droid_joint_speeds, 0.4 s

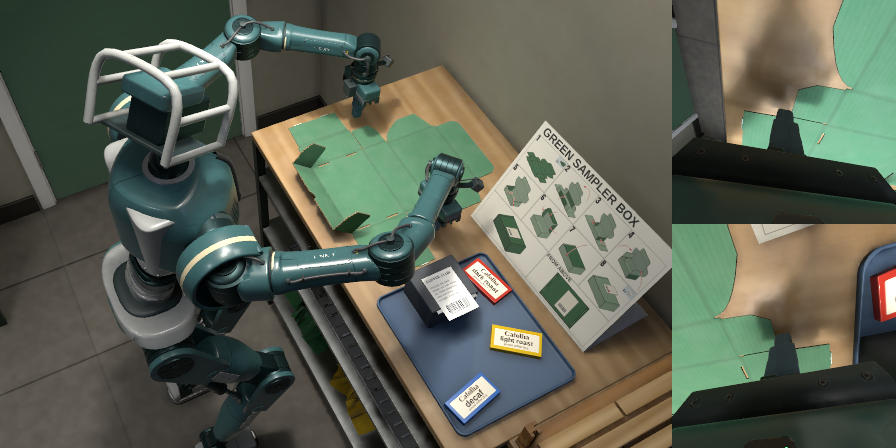R joints 98 27 -108 68 -78 79 -141, 577 -182 33, 1 0 -100, -1 -100 0, 0. L joints 97 26 -104 59 -77 88 -150, 583 213 50, -9 0 -100, -1 -100 0, 0. Torso joints 361. Base. Camera -161 -985 1490, 30 51 -81, 88 -47 3

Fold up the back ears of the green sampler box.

[-0.08, -0.01, -0.01, -0.02, -0.04, -0.07, 0.00, 1.00, -0.13, 0.09, -0.03, 0.17, -0.15, -0.30, 0.10, 1.00, 0.000, 0.000, 0.000, 0.000]
